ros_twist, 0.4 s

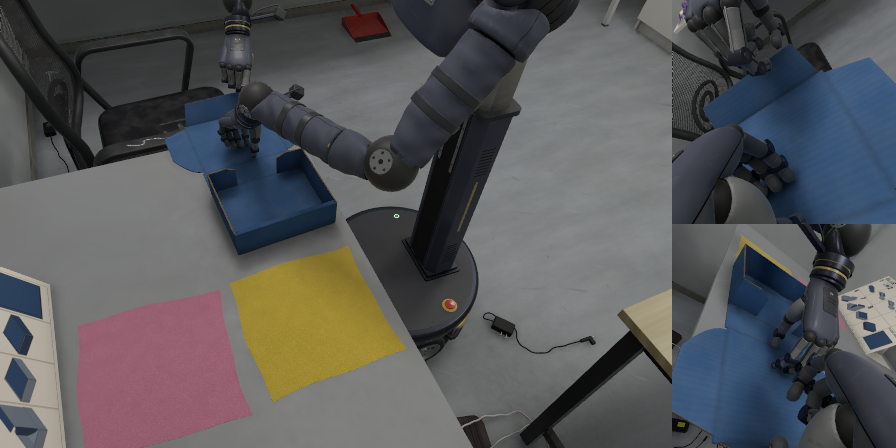R 410 -241 859, 7 21 -98, 29 93 22, 20, tips 16 23 106, 17 72 108, 6 44 74, -10 40 66, -21 39 60. L 444 -97 819, -1 5 -100, -22 97 5, 29, tips 15 -25 125, 21 -70 126, 4 -69 126, -13 -69 121, -28 -70 109. Base. Camera 621 798 1633, -27 -58 -77, -93 36 6

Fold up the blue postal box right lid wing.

right_twist: {linear: {x: -0.077, y: -0.002, z: 0.002}, angular: {x: 0.05, y: -0.04, z: -0.53}}
right_gripper: {position: 0.021}
right_thumb: {thumb_x: 0.000, thumb_y: -0.003, thumb_z: 0.000}
right_index: {index_x: 0.000, index_y: 0.000, index_z: 0.000}
right_middle: {middle_x: 0.000, middle_y: 0.000, middle_z: 0.000}
right_ring: {ring_x: 0.000, ring_y: 0.000, ring_z: 0.000}
right_little: {little_x: 0.000, little_y: 0.000, little_z: 0.000}
left_twist: {linear: {x: 0.000, y: 0.000, z: 0.000}, angular: {x: 0.00, y: 0.00, z: 0.00}}
left_gripper: {position: 0.033}
left_thumb: {thumb_x: 0.000, thumb_y: 0.000, thumb_z: 0.000}
left_index: {index_x: 0.002, index_y: 0.003, index_z: -0.001}
left_middle: {middle_x: 0.000, middle_y: 0.002, middle_z: -0.004}
left_ring: {ring_x: 0.000, ring_y: 0.000, ring_z: 0.000}
left_little: {little_x: 0.000, little_y: 0.000, little_z: 0.000}
cmd_vel: {linear: {x: 0.000, y: 0.000}, angular: {z: 0.000}}
